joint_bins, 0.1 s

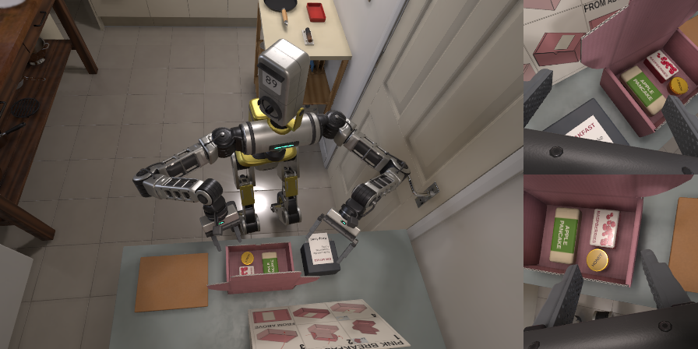R joints 86 70 -52 121 -90 95 40, 422 -273 1060, 48 15 -86, 19 -98 -7, 59. L joints 83 37 -60 106 80 -65 13, 510 22 1071, 47 -65 -61, -81 -58 0, 110. Torso joints 334. Base. Camera 724 -302 2018, -47 18 -86, 24 97 6

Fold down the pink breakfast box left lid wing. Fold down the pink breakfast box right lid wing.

118 141 130 121 135 106 96 137 128 128 128 128 128 128 128 255 128 128 128 128
